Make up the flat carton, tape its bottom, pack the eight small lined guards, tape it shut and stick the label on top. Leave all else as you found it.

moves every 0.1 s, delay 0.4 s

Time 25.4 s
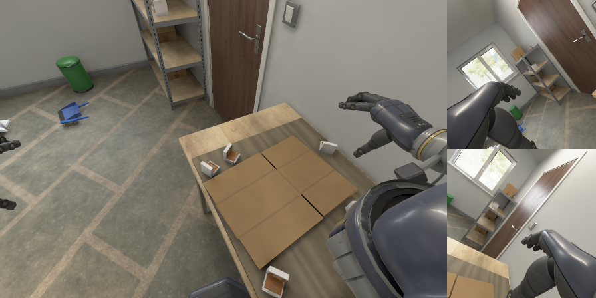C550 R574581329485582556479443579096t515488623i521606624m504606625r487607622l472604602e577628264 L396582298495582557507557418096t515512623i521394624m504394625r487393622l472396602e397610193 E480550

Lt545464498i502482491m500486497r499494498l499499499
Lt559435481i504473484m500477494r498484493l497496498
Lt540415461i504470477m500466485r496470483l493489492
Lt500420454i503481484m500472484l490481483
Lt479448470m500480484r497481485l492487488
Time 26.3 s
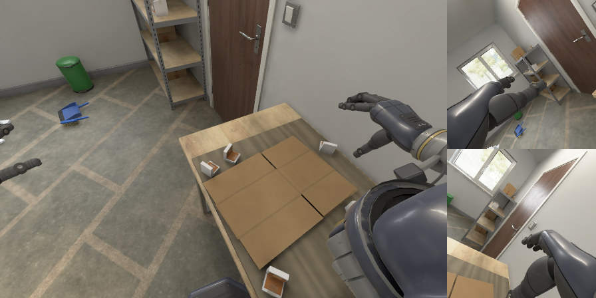C550 R574582329485582556479443579096t515488623i521606624m504606625r487607622l472604602e576628264 L396582298495582557507557418047t578421588i526361602m504357612r484365607l465385595e398611193 E480550

Rt545536498i502518491m500514497r499507498l499501499
Rt559565481i504527484m500523494r498516493l497504498 Lt499500500
Rt540585461i504530477m500534485r496530483l493511492
Rt500580454i503519484m500528484l490519483 Li500497496
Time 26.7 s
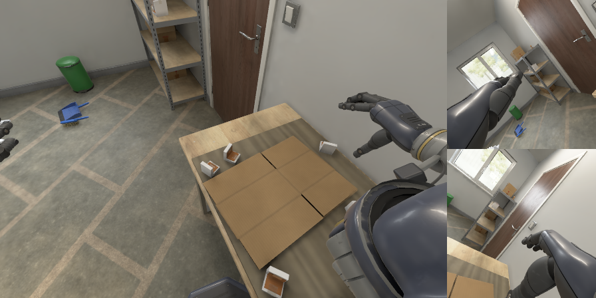C550 R574582329485582556479443579096t515488623i521606624m504606625r487607622l472604602e576628264 L396582298495582557507557418028t557397575i526360602m504347602r482355597l461380589e398611193 E480550

Rt479552470m501521484r497519484l492513488
Ri501503496r499509492
Rt489507497m500505495r499506494l498502497
R501501499t495503499i500500499l499502497 L502499499500501500500
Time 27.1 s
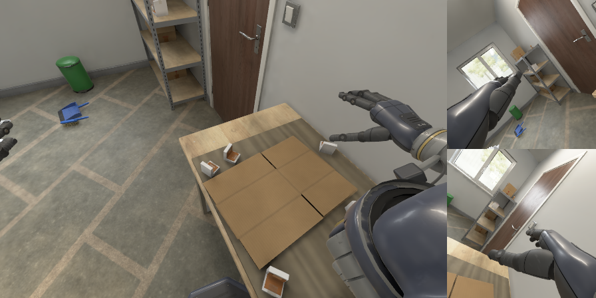C550 R574582329485582556479443579066t579551605i525633608m504632618r485625614l469608600e576628264 L396582298495582557507557418028t555397575i527360601m504347602r482355597l461380589e398611193 E480550

R505510503494502504500i501503496 L512499497499507501500
R509520508488504507500r500499500 L524499495497514502500
R511525511485504509500 L531499494496517503500
R512526511485504509500t501500500r500499500 L532499494496518503500
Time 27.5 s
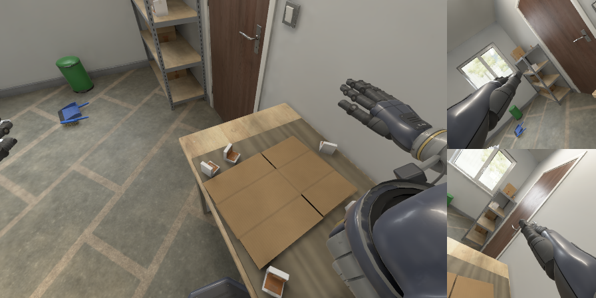C550 R574582329485582556479443579029t558602575i526640601m505653603r483645598l461621588e576628264 L396582298495582557507557418028t555397575i526360601m504347602r482355597l461380589e398611193 E480550

R512526510485505509500i500503496r500504495 L533499494496518502500
R511526510485505509500t499500500 L533499494496518502500e487488506
R512526511485505509500 L532500494496518502500e486487507
R512526510485505509500 L530500494496517502500
